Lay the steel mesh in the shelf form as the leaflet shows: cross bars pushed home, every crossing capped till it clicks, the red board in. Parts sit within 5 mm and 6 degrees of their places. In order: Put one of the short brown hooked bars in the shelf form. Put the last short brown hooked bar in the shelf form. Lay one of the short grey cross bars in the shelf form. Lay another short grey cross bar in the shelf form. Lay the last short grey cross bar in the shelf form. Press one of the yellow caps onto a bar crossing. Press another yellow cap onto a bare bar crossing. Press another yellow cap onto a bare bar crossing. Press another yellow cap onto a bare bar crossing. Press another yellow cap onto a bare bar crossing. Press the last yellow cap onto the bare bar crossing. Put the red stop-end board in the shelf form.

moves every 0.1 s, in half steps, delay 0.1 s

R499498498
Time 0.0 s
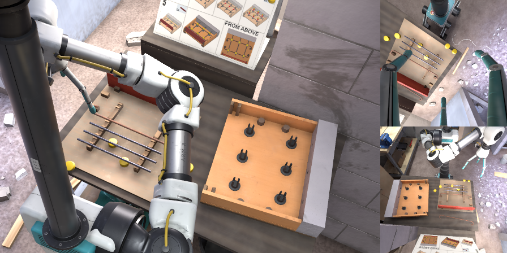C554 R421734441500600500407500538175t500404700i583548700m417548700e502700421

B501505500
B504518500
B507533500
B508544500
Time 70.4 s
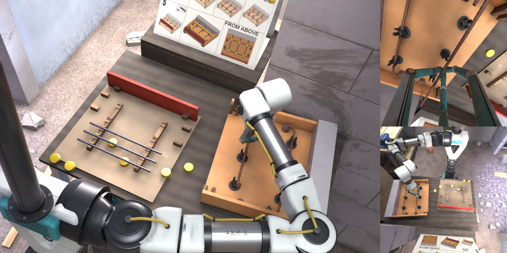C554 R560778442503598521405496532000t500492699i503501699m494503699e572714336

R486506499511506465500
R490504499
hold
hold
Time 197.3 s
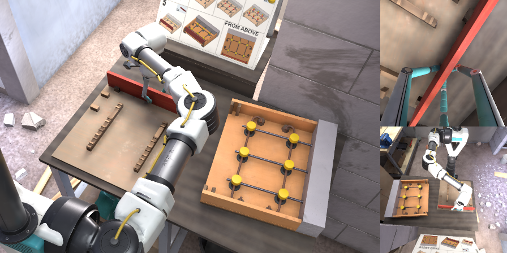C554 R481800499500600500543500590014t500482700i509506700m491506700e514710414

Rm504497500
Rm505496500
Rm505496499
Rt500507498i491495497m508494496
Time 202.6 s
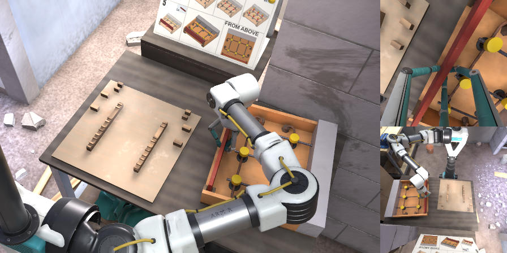C554 R544793442496600499594503465005t500485699i506504698m498504699e562700354

R496508498
hold
hold
Rt500513496i486491494m515489493
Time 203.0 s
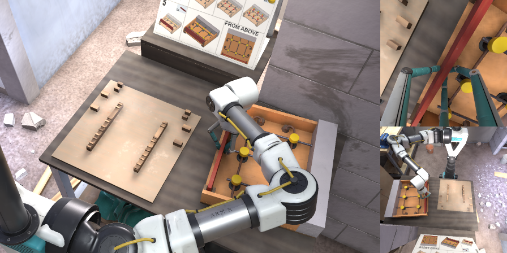C554 R543795442496600499594503465007t500484699i506505698m498505699e562700354

Rt500504499i495497498m505496498
R497496499t500499500i501500500m499500500
R497492499t500499500i501500500m499500500
R497480499t500498500i501500500m498501500
R497462499t500498500i501501500
R497438499t500495500i507503500m494503500
R496422498t500492501i512506501m484506500e496470493
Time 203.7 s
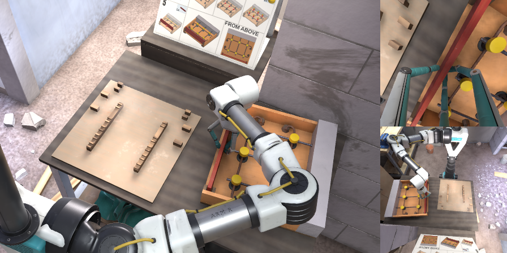C554 R544791442496600499594503465012t500481699i508506698m495506699e562699353

R497410499t500495500i510505501m486505500
R496404498t500499500
R497404499t500502500
R497406499
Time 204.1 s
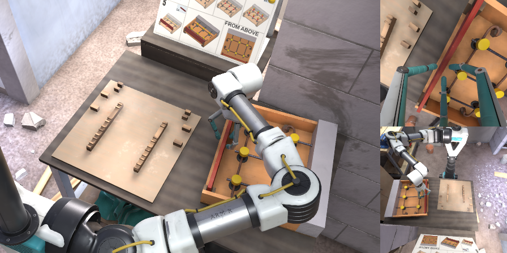C554 R543776442496600499594504465034t500475699i519512699m480512699e561693352

R497420499
R497436499
R497460499
Ri501500500
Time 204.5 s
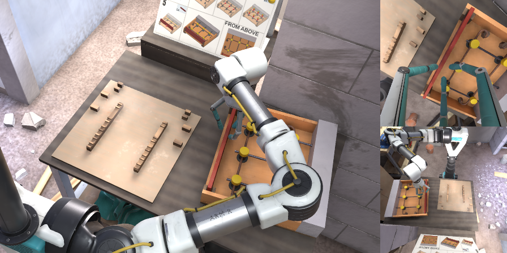C554 R543764442496600499594503465033t500477699i519512699m480512699e560690352

hold
hold
hold
hold
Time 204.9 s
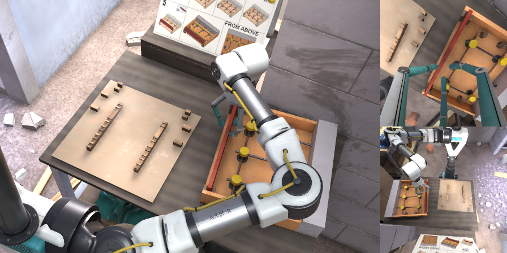C554 R544762442496600499594503465034t500477699i520512699m480512699e560689352

hold
hold
hold
hold
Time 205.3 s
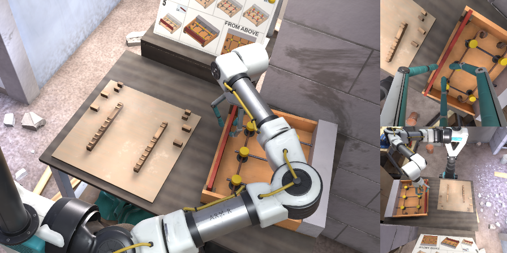C554 R544762442496600499594503465034t500477699i520512699m480512699e560689352

hold
